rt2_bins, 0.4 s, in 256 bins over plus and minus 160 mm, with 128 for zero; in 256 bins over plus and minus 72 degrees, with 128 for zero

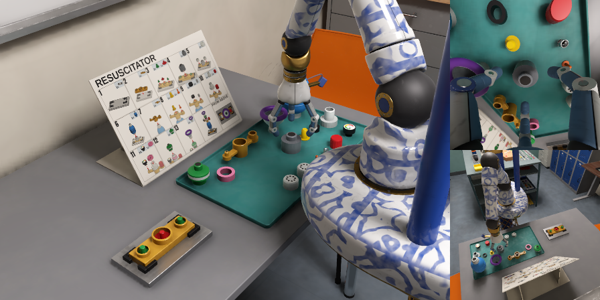R 420 -180 77, 1 -1 -100, -59 81 -2, 85, tips 0 -51 147, 44 25 147, -44 25 147. Base. Camera -248 896 833, 54 -64 -55, -78 -63 -3

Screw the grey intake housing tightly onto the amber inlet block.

0 128 129 122 129 129 128 115 128 132 128 125 126 128 131 126 128 128 128 128
